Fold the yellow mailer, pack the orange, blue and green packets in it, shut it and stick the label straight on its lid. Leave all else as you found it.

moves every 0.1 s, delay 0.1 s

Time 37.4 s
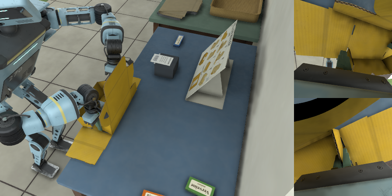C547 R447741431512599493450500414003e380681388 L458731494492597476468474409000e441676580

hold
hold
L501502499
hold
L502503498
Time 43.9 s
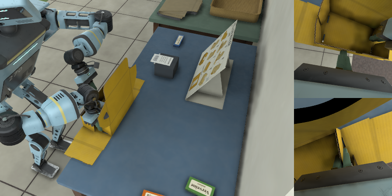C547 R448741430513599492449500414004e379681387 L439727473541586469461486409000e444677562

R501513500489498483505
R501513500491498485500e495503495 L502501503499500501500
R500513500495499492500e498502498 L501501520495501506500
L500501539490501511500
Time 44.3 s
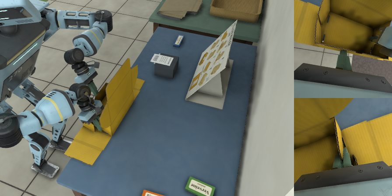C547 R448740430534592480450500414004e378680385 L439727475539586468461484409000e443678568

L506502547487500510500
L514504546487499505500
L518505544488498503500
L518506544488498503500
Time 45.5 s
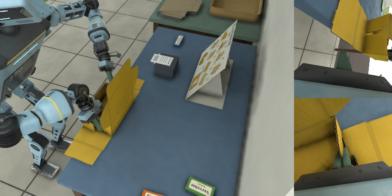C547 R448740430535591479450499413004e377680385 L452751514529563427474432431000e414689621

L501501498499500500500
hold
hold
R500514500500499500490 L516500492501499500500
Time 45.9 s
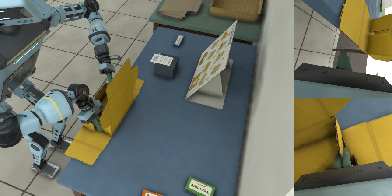C547 R448740430535591479450499413004e377680385 L452752513529561427473431432000e414689621

L529497485
L522486488
L508474496
L502468500
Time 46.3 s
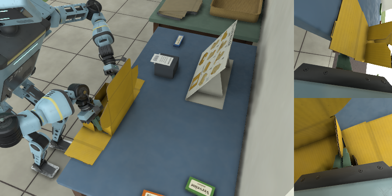C547 R448740430535591479450499414003e378680385 L460747509529562427474432432000e419687617

L503467499500500500510
L503466497501501501500
L502466496503503503521e504481500
L500467493504504504500
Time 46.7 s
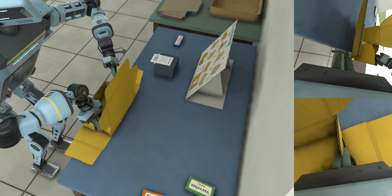C547 R448740430536591481450502413004e376680384 L460733509528564428474433431016e419681618

R499517500498500502500 L500471488505504505517
L512479482505504504500
R499516500 L526486477504503503516
L532490474
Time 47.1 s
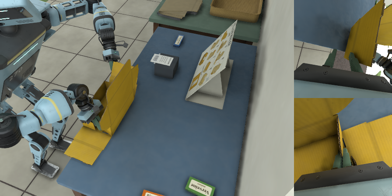C547 R448740431536591479449500414003e378680385 L464722504520570431474436428047e427677611

L531492476501500501500
L520496485
hold
hold
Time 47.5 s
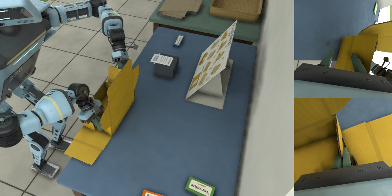C547 R448740430535591478449499414003e378680385 L474719496518571432474437427054e432677602

hold
L492499489500498500516
L483497478500496500500e506493491
L484498474500497500500
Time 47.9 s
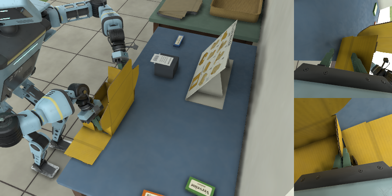C547 R448740431535591479449499414003e378680385 L471718493520571433476437426061e433676600

L490503474500499500492
L492511470
L493516468501501500492
L495515477506502498500
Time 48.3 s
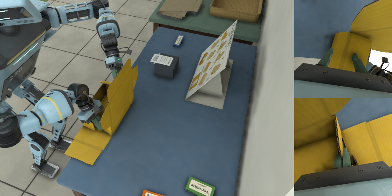C547 R448740431535591478449499414003e378680385 L466720481522571433477437426057e438677591

L499511490513503494497
L499511492516504492500
L500512492516503492497
L500514492518502491500e508488468
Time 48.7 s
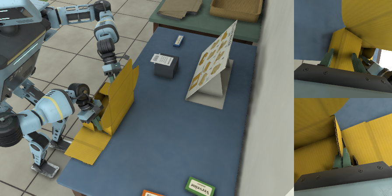C547 R448740430534591478449498414003e378680385 L466723478527581448469456416054e441673581

L501516491520501491497e508487461
L502517491523500492500e506486454
L502518492525500494495e504491450
L503521493516500497492e501500465
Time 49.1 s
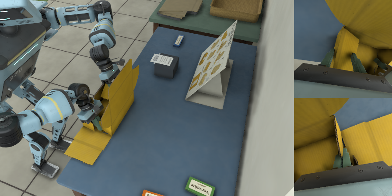C547 R448740430534591478449498414003e378680385 L467728477539589477465491407050e444666562

L503526494504501500486
L503527495
L501525497499501502477
L502516501
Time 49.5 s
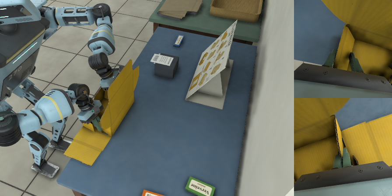C547 R447740430534591477448498414003e377679385 L469734478540590486465501406035e444669561

L501511501500500501490
L501510501501499500490
L501509501501499500490
L501507501502499500490
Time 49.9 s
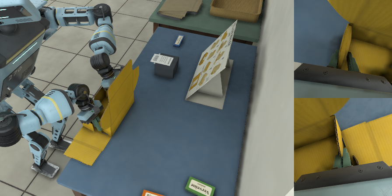C547 R447740430534591478448498414003e378679385 L469735479540590484464499407025e444669563

hold
L501506500
hold
hold
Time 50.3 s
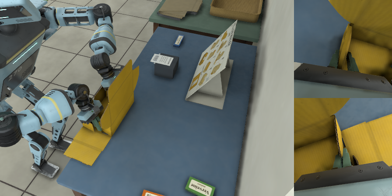C547 R447740430534591478448498414003e378679385 L469735479540590483464498407024e444669563

L501509501502499500510
L501511501
L502509500
hold
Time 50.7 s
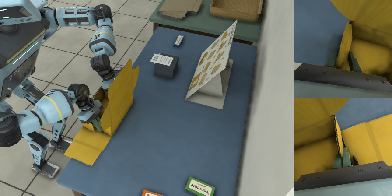C547 R447740430534591478449498414003e377679385 L469737479540590484465499406034e444670562

hold
L502501501501500500491
L502501501501500500484
hold
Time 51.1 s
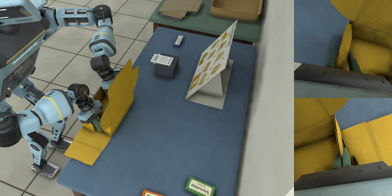C547 R447740430534591478449499414003e377679385 L469737479540590485465500406026e444670562

L502502500501500500490
L501501499501500500490
L501499499502500500490
L501498498502500500490
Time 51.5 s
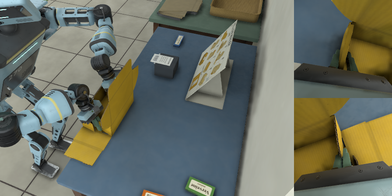C547 R447740430534591478449499414003e377679385 L469737480540590484465499406019e444670563

L500498498501500500490
L500499497501500500491
L500500496501500500492
L500500496501500500492
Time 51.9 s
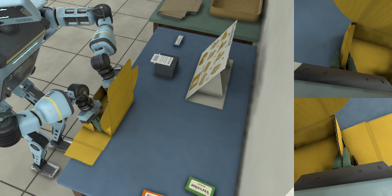C547 R447740430534591479449499414003e377679385 L469736480540590485465500406015e444670563

L500500496501500501492
hold
L499500494500499500494
L499500494500499500495
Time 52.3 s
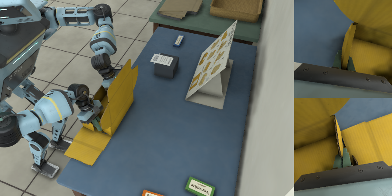C547 R447740430534591479449499414003e377679385 L470736481540591485464501407009e444669563

L499500493500499500495
L499500494499499500497
L499504495
L500508496
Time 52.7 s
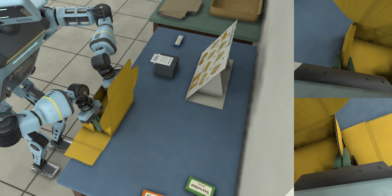C547 R447740430534591478449498414003e377679385 L470737481540591485464501407009e444670563

L500510497500499500500
L501512499500499500509
L501513499
L501511499501499500509
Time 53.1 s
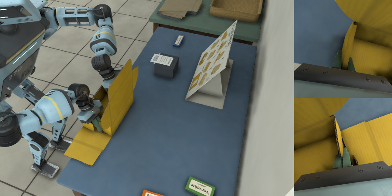C547 R447740430534591478449498414003e378679385 L470738481539591485465500407010e444671564

hold
hold
L502514498
L502518499
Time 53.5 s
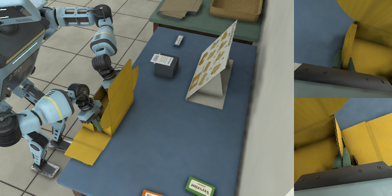C547 R447740430534591478449498414003e378679385 L469738481539591485465500406010e444671563

L502518499
L502518499
hold
hold
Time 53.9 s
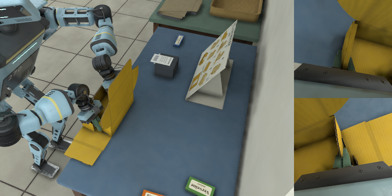C547 R447740430534591478449498414003e378679385 L469738481538591485465500406010e444671563

hold
L507507497500502498540
L511498495500504498540
L509497491501503501540
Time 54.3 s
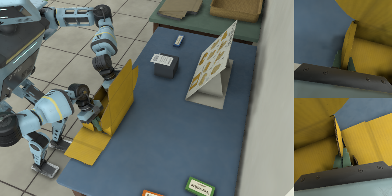C547 R447740430534591478449498414003e378679385 L471738480538591485462500408026e444671563

R500514502502498500500 L501500488503501507540
R500512501504496505500 L496501487504500509540
R499509500507494511500 L495502488505500510533
R498506499510493515500 L494502488504500511500
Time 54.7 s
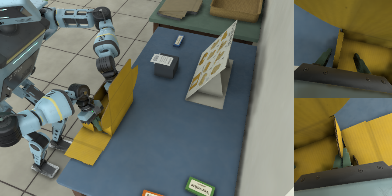C547 R447740430529594483452498412003e377679385 L470738475525596490461501408084e444671555

R499503499509493515519 L495504489504500510500
R499503500506495511500 L497512494503500506500
L499518498
R499501501 L499514500
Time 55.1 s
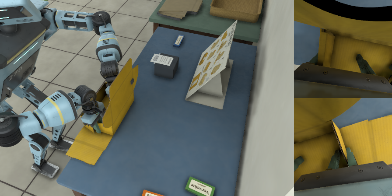C547 R447741429516598492458500409022e378679386 L468740472516598493461500408088e443673550

R500497501
R499480500
R497460500e498477496
R493453499e496474494
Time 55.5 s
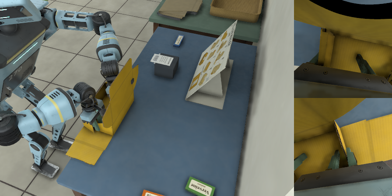C547 R446731430516598493458500409022e378674385 L468740472515598491461498408088e443673551

R487459495501500500478e488479488
R478472482506498497500
R472486471511497493500
R473513473512498493500
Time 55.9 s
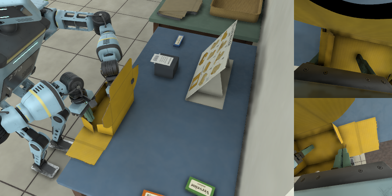C547 R436718423521598501460510409000e365670374 L468740472515598491461498408088e443673551

R483530484509499494500
R497529503505500496500
R508517519
R512508526500501499500e522501513
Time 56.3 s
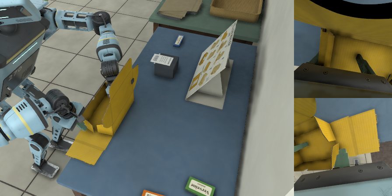C547 R433728423528595510462521410000e358677369 L468740472515598491461498408088e443673551

R510504522500501499500
R495502501505501494500
R477504481510502488500
R460508474512505483500
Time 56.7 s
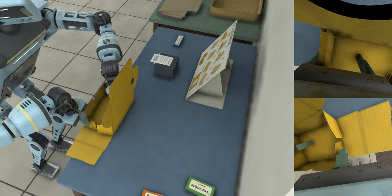C547 R431729425537591516462531413000e351680366 L468740472515598491461498408088e444673551

R452514479514508481500
R455523485515509480500
R464532487514508481500
R482542492511506485500
